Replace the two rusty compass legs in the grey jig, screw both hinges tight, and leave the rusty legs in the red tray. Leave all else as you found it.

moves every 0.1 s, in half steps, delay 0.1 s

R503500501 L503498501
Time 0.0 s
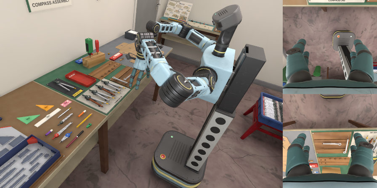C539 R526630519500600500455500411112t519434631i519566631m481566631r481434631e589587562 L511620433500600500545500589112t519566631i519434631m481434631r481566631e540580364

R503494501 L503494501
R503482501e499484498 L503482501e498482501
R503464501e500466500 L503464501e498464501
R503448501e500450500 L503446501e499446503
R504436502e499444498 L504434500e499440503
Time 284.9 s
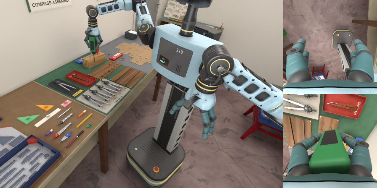C539 R428622534501600496405502532036t519476630i519528631m481505625r481484628e500551553 L552595345499600500432500573112t519566631i519434631m481434631r481566631e621574341

R443500637504552502500
R449500623504550502500
R458504598504542502500
R471506573503532501500
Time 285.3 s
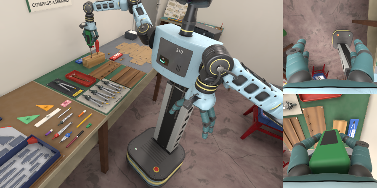C539 R418622557500600497419502558036t519476630i519528631m481505625r481484628e492555552 L552595345499600500432500573112t519566631i519434631m481434631r481566631e621574341

R482506542501520502500
R492506522
hold
hold
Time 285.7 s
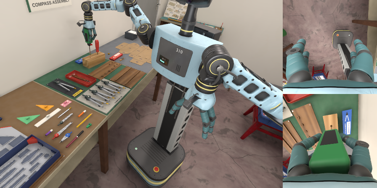C539 R414623564500600497426502567036t519476630i519528631m481505625r481484628e489557551 L552595345499600500432500573112t519566631i519434631m481434631r481566631e621574342

hold
hold
R502498499498502501500
R503498498497506502500
R502504496
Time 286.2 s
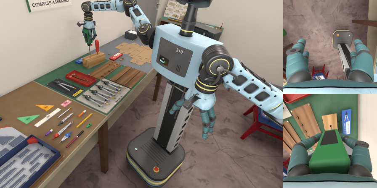C539 R414624564499600497426502567036t519476630i519528631m481505625r481484628e489558551 L552595345500600500432500573112t519566631i519434631m481434631r481566631e621574341

R504508495
R503514498
R504518500
R503524501500500500500
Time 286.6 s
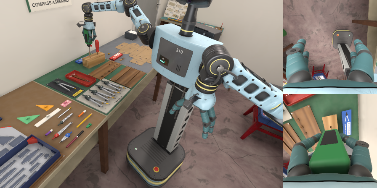C539 R414626564499600496428502569036t519476630i519528631m481505625r481484628e489558552 L552595345499600500432500573112t519566631i519434631m481434631r481566631e621574341

R504530500
R504540500
R504546500
R503548501
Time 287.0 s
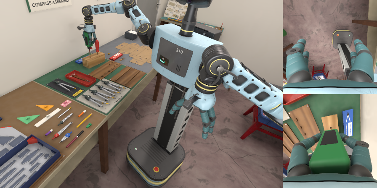C539 R414632564499600496428502569036t519476630i519528631m481505625r481484628e488560552 L552595345499600500432500573112t519566631i519434631m481434631r481566631e621574341

R503544501
R503536501
R504526500i501460481m501486491r501528484
R503518498i501460481m501486491r501528484
